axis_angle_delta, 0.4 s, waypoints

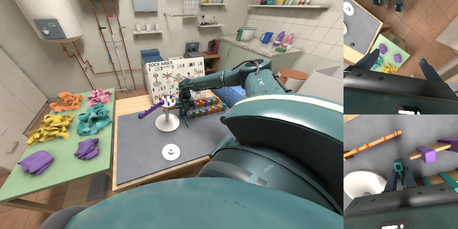R 443 -469 26, 0 1 -100, -49 -87 -1, 21. L 387 228 506, 0 0 -100, 0 100 0, 110. Base. Head -42 44. Camera 90 -55 543, 54 -48 -69, -67 -74 0

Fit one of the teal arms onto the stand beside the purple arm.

right position: 0.0 0.0 0.0; rotation: -0.56 -0.81 0.19 0.1; gripper: 0.2
left position: 0.0 0.0 0.0
base: 0.0 0.0 0.0
head: 0.1 -0.1
